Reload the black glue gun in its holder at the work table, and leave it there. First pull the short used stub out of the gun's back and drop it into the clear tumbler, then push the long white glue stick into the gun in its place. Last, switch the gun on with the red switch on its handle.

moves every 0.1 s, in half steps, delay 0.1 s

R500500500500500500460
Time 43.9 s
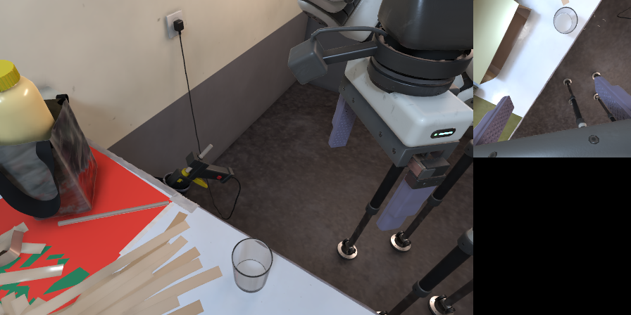C546 R532569305499600500482500598110e537547388

R497504508500500502460
R494512519500500504460
R485524539497498508500
R477534558496498514500
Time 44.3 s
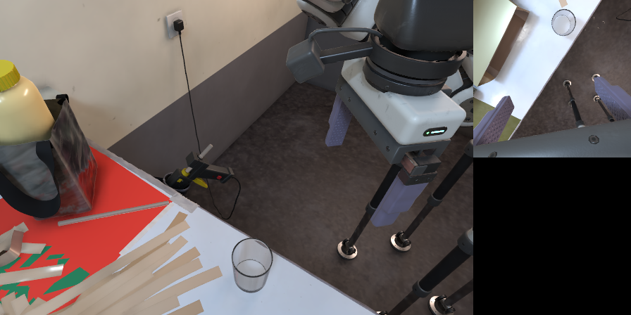C546 R531571307497600499482500598102e537547390

R473544575496498518465
R470550585496496520500
R467554591496496520500
R467556591495496522500
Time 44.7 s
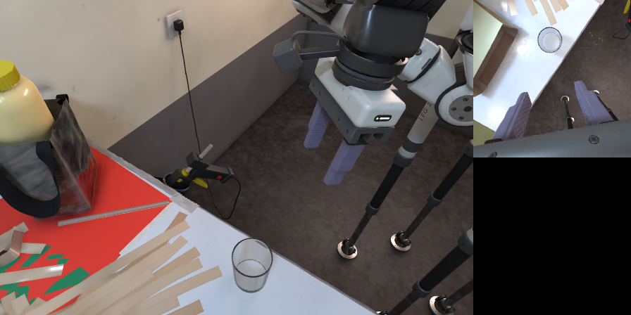C546 R525581323485599496480501598060e538553407

R467556591493496521500
R467554591493496521500e546550606
R467552591496498520500e564530606
R467552591496498520500e571534599
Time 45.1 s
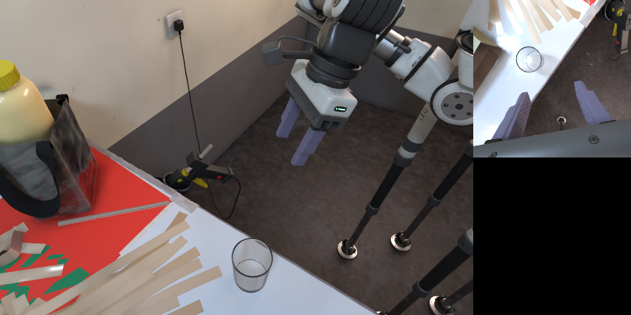C546 R518592342470595491477502597060e545564429

R467554591495496522500
R467554591495496522500
R467552589495496522500
R469552589495498522500
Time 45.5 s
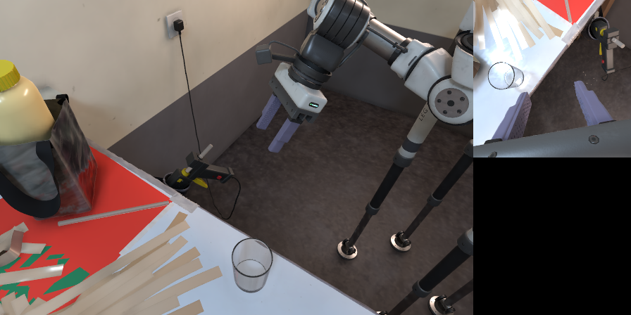C546 R511603361456589487474501597060e560575449

R467554589495498522500
R467554591493496521500
R465554589494496519500
R464556586496498518500
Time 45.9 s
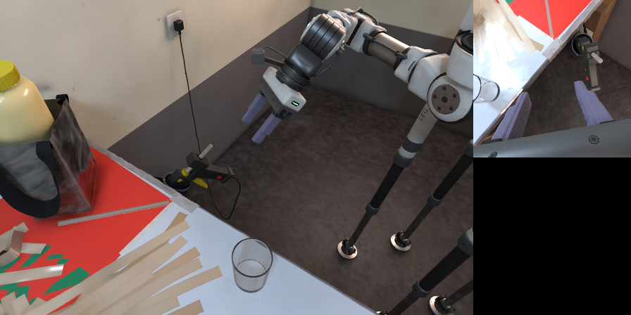C546 R504614379443580482472501596060e579592463

R460562580498498516500
R457566573499498512500e564576505
R454568565497500508500
R453566555497500506500
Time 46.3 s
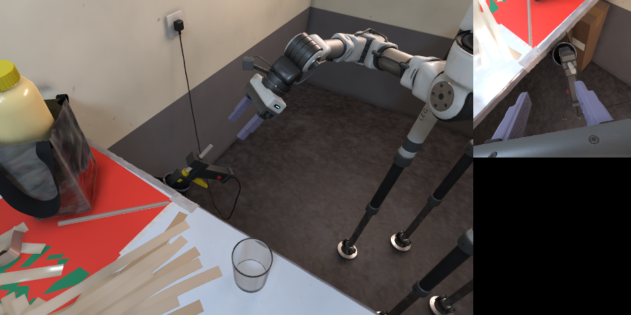C546 R496627396436574480470500595060e595609466

R463554542
R475538527
R486522513
R493510505
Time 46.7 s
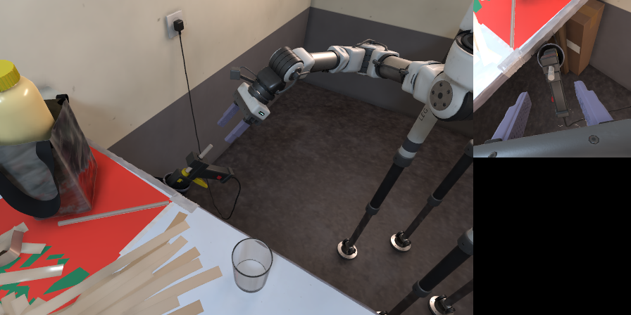C546 R489637404435573479470500595060e599617465

hold
hold
R498500498502500500466
R493506493
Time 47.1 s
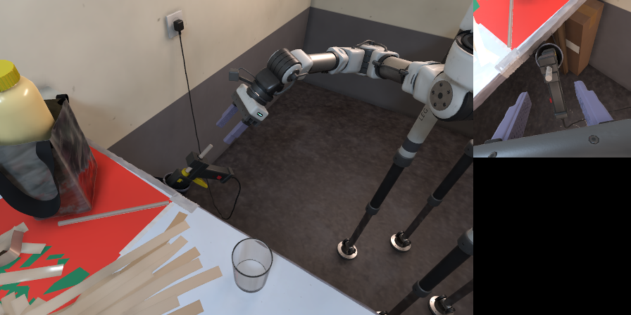C546 R488638404435573479470500595060e599617465

R483516488500502500500
R470532484
R460542479
R464538482
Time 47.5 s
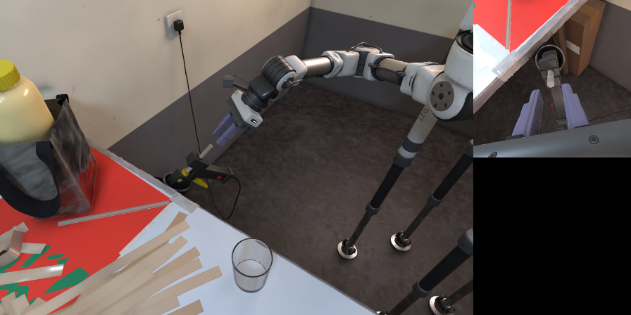C546 R484642401434573480471500596026e596619464

R475526489e479520488
R488512497500502500500
R496504500
hold
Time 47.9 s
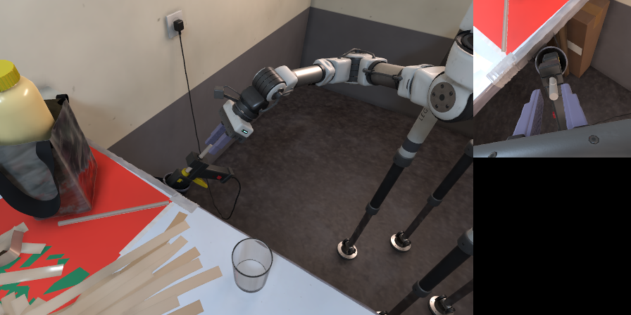C546 R479647399434573480471500596026e590622462

R500500502500500500483
R500500500
hold
hold
hold
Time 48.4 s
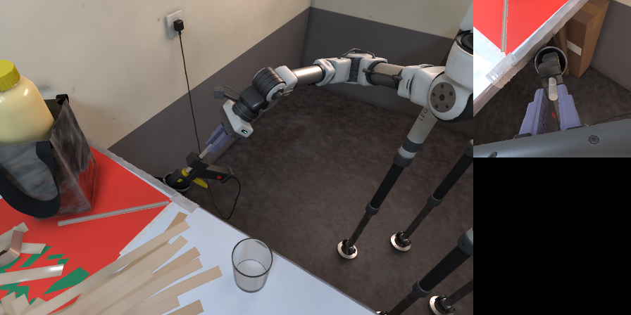C546 R479647399434573480471500596010e590622461

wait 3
R508492503
R516484504
R519478506
R520478504
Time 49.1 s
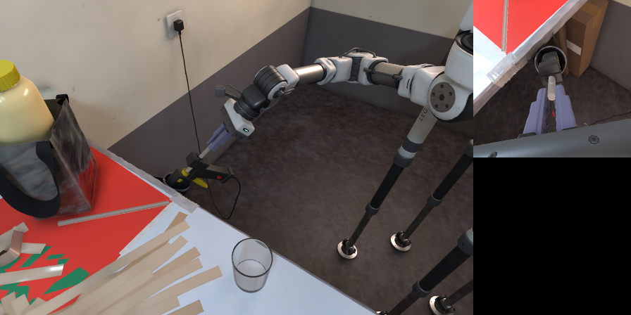C546 R481646400434573481472500596010e592621462

R512486503
hold
hold
hold
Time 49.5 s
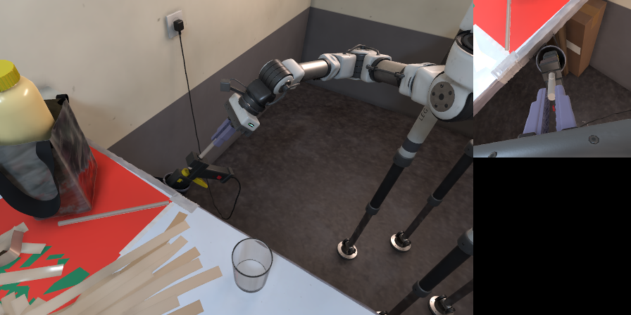C546 R483643400434573480471500596010e593620463

R510490503
R519478506
R533462512
R545450513500500500495
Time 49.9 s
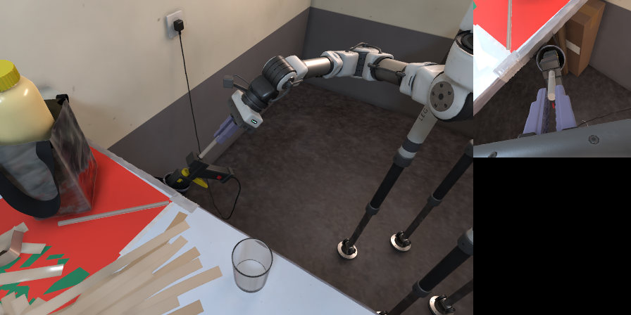C546 R486640401434573480471500596010e595619464

R552440506500500498495
R552438490501500492495e509462511
R537446456504500482500e459442505
R523458424507500475500e408422491
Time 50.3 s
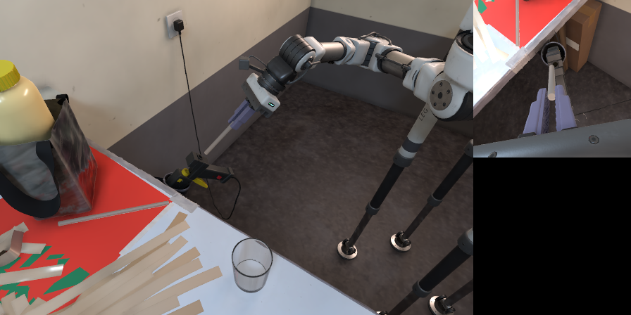C546 R496628401437575481472500596010e600612467

R513464407509500471500e380412476
R511464403510500469500
R511464403510498469500
R511464403510498469500
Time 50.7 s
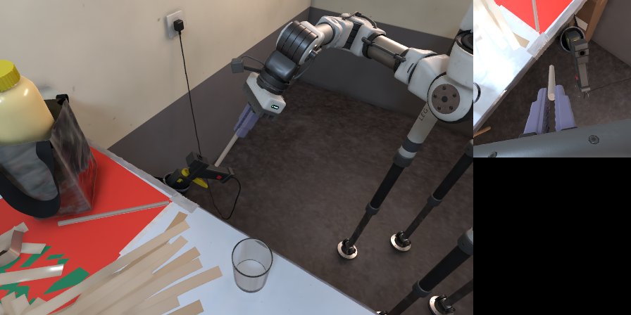C546 R499620382454588486472500596009e579595463

R511464403509500471500
R511464403509500471500
R513464403509500471500
R513464403507500471500
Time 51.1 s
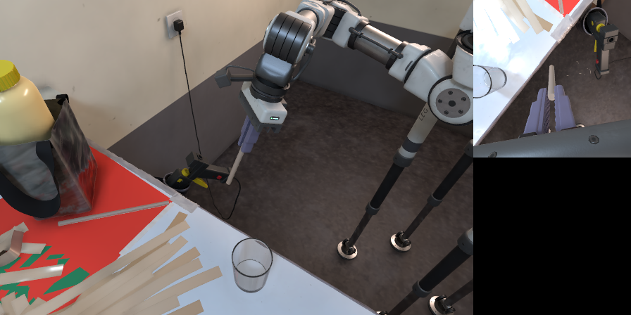C546 R502612362474596493471500596009e557580448

R512468401507500473500
R510474398507500475500
R510482396506500481500
R510488396504500484500
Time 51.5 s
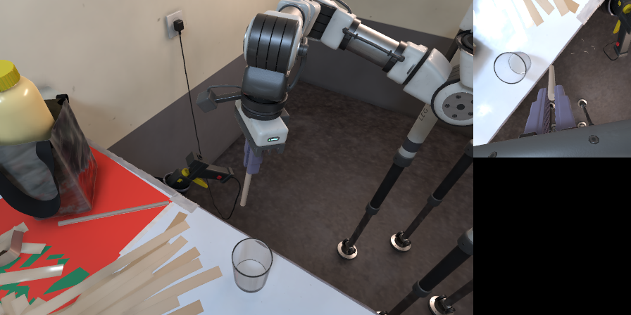C546 R504606341493600498471500596009e541570427

R507496402503500490500
R506504414503500494500
R503508436
R503508460
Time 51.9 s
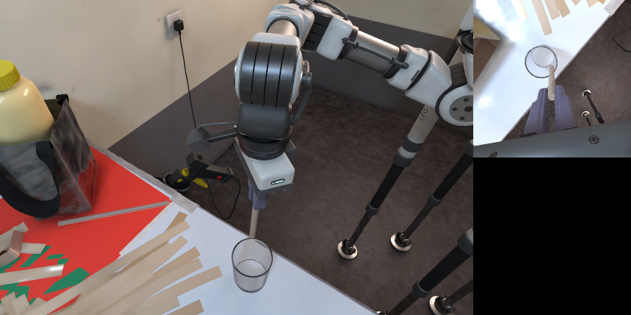C546 R506606321500600501471499596009e532567407

R500504480498500500500
hold
hold
hold
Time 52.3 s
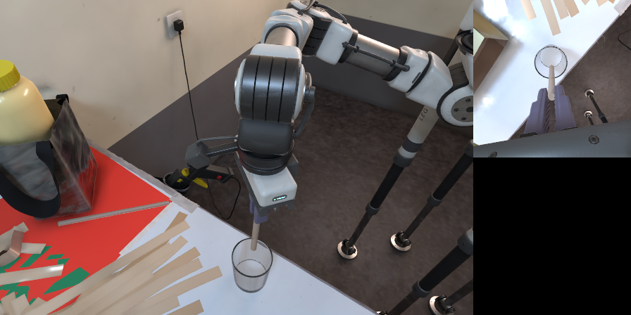C546 R506606318500600500471500596009e531568402

hold
R500514500
R500532500
R498560498
R498578498
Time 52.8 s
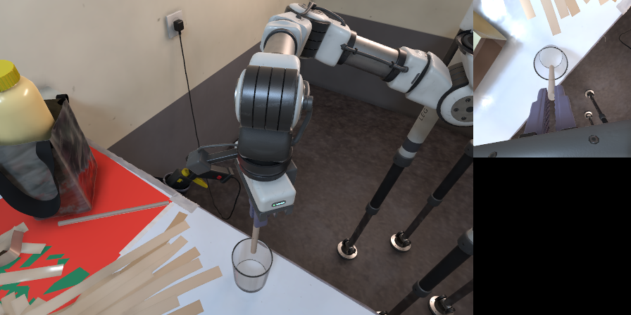C546 R506611318500600500471500596009e531569403

R498588498
R498586498
R498568498
R500546498500500500525
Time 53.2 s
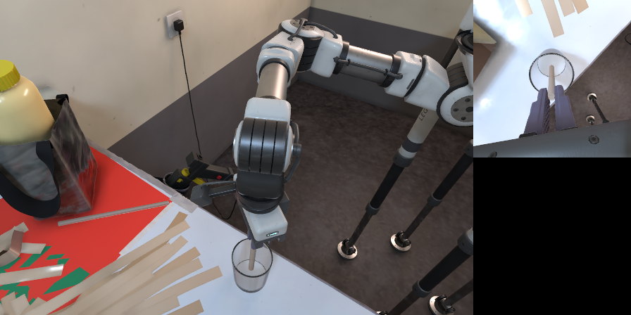C546 R506628317500600500471500596009e529577404

R500522498
R500508500
hold
hold
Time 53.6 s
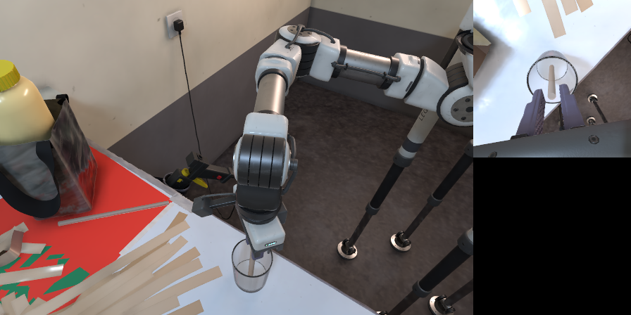C546 R505633317500600500472500596028e529581404

hold
hold
hold
hold
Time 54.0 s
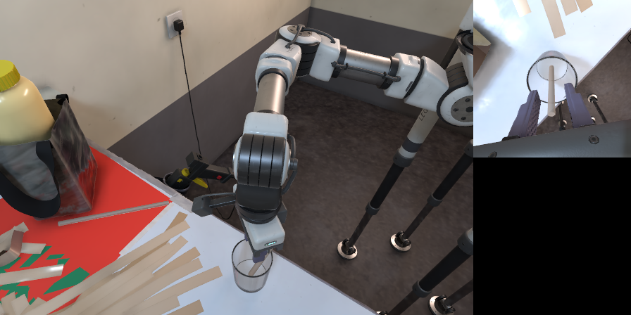C546 R505633317500600500472500596034e529581404

hold
R500486500
R498468500
R492442503500500502500
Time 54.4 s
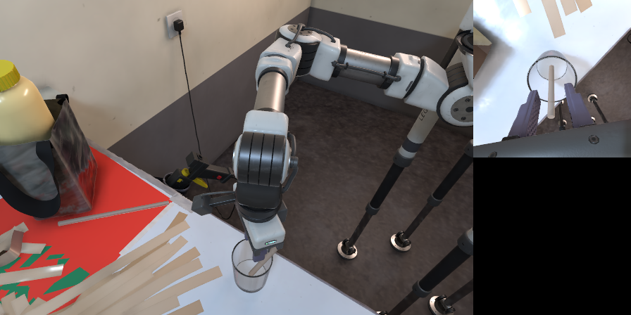C546 R505631317500600500472500596034e529580404

R479430510500500504503
R447448526497502512500
R417482541496502518500
R398510548493502521500
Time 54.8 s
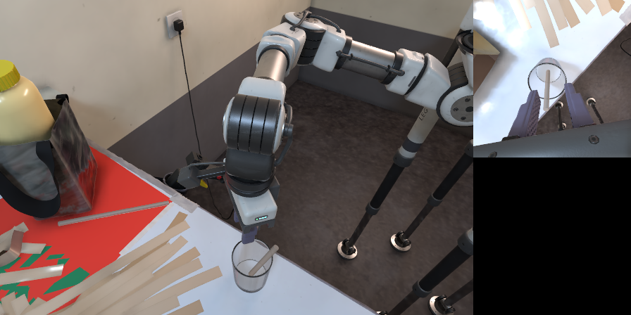C546 R498620320495600498472500596034e530574405

R396524548493502523503
R395528550493502523500
R395528550495502524500
R396528548495502524500
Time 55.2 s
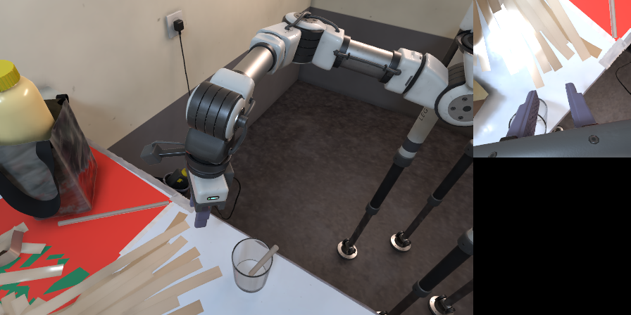C546 R476624331479598494473500596037e532577412

R398528548493502523500
R398530548493502523500e504534519
R398532548493502521500e501540512
R400538547496502520500
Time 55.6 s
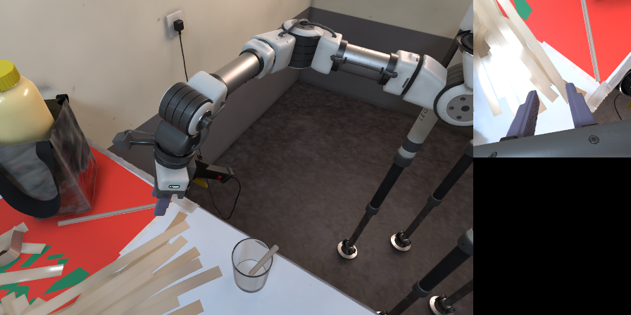C546 R455630341464593491475500597037e533582416

R404544547496502518500
R408554544496500516500
R413558540497500512500
R423562537497500508500
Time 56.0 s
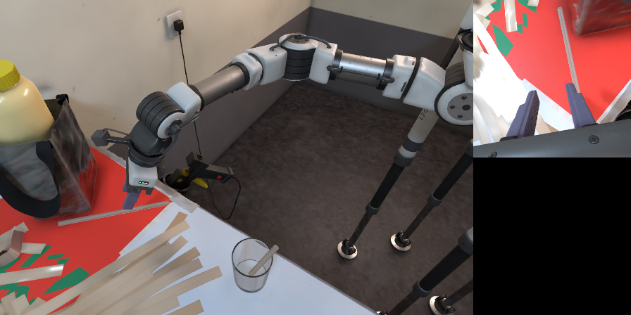C546 R435639350454588488476500597037e532590415

R434562532
R453550523
R470534513
R485516504
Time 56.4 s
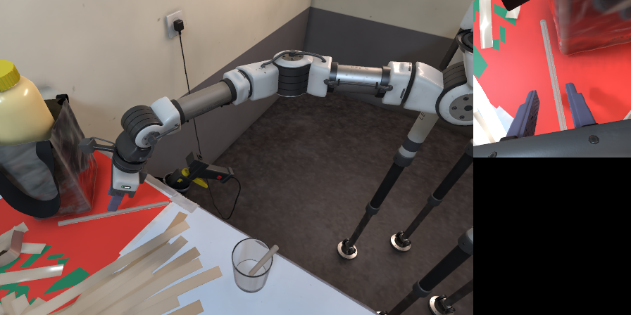C546 R423650357452587488476500597037e530597409

hold
hold
hold
R500508498502502502493
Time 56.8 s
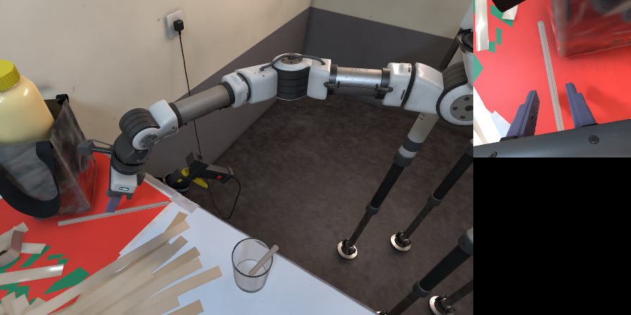C546 R422651357452587488476500597037e530598408

R498520498
R496536496500502500500
R494544497
R498540498
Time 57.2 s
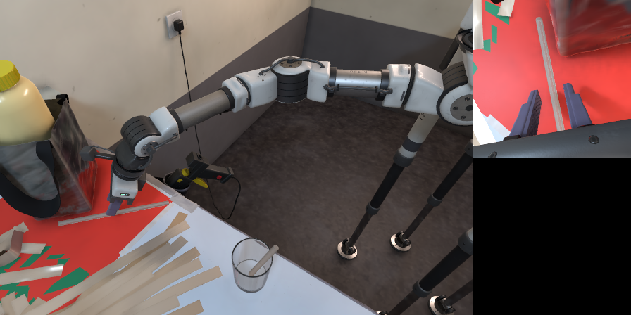C546 R422656356451587489477500597030e529600407

R500526498
R500512498
hold
hold
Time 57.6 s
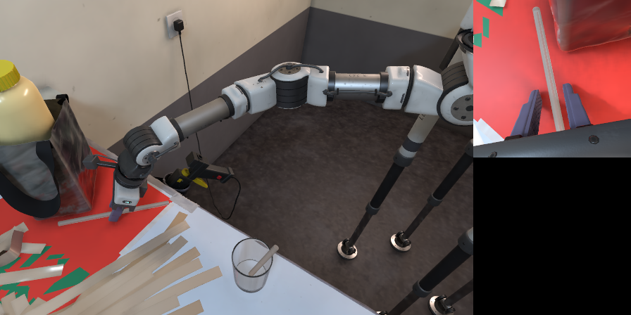C546 R421661356451587489477500597030e529603405

R500500500500500500470
hold
hold
hold
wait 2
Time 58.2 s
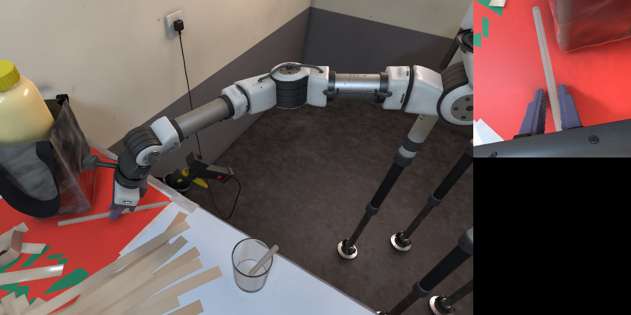C546 R421661356451587489477500597011e529603405

hold
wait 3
R502486500
R508470503
R523446507500500498500
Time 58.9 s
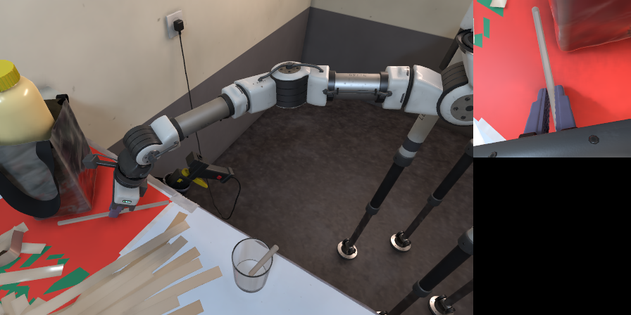C546 R422660356451587489477500597009e529602406

R541432511501500494500
R562426517503500488500
R578432525504498482500e522460557
R588440537507498477500e526462555
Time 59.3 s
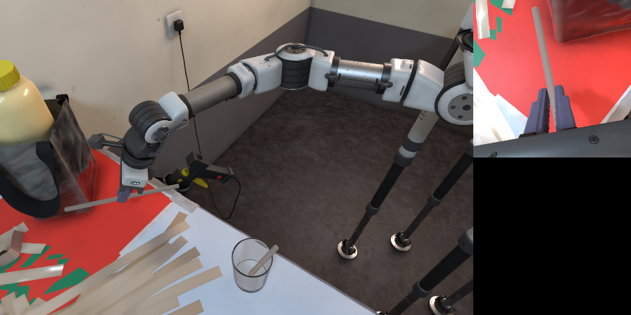C546 R431646359456589490477499597009e532595414

R595450545507498471500e524464549
R599456552510498467500
R600464558510496463500
R598468560511496461500
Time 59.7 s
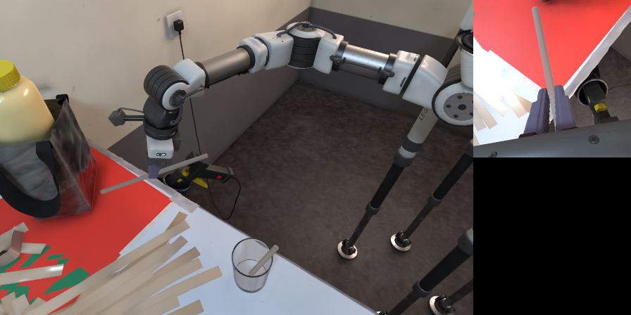C546 R451636368474596495475499597009e537587425

R597468562511496461500
R599468562511496461500
R599468564511498461500
R599468564511498461500e529464530
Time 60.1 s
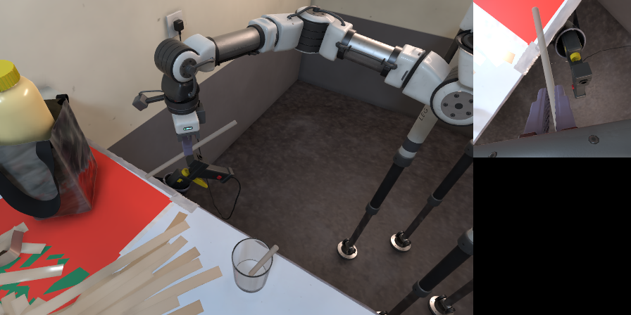C546 R471630381500600502472498596009e542581433

R599468562510496463500e535454530
R594476559510496469500e541446531
R582486556507498475500e543450529
R559496543504500484500e537468527
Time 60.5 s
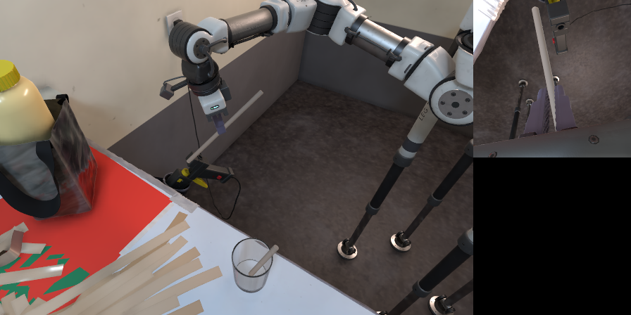C546 R490624393522597509470498595009e550572439

R537502529
R518502514
hold
hold
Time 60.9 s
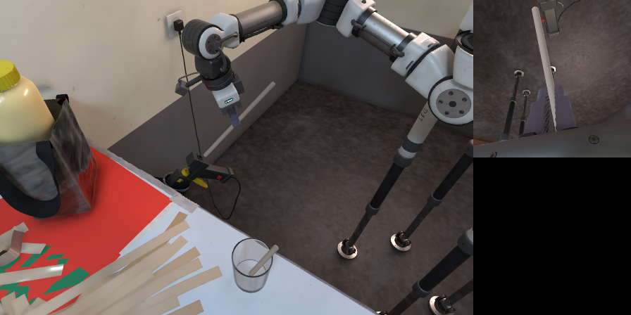C546 R498624399527596510470498595009e556568444

hold
R497506512
R493514521
R489520525
R486522520
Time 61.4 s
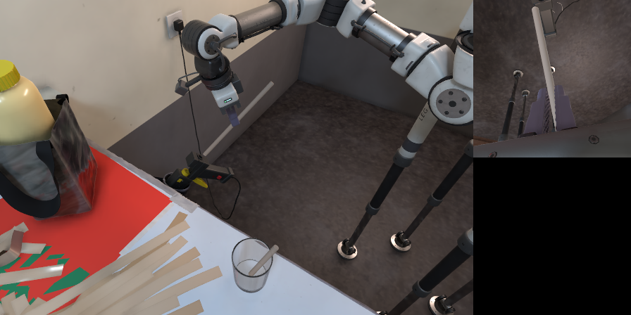C546 R497626401527596510470498595009e556569445

R485522510
R486518500
R486516496500498502500
R487514494
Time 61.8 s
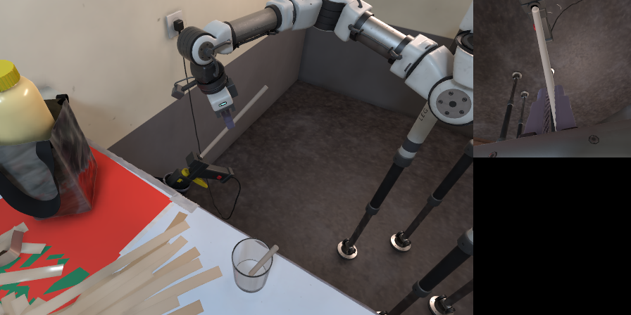C546 R494630403527596510470498595009e555572444

R488514497
R488514497
hold
R494508497
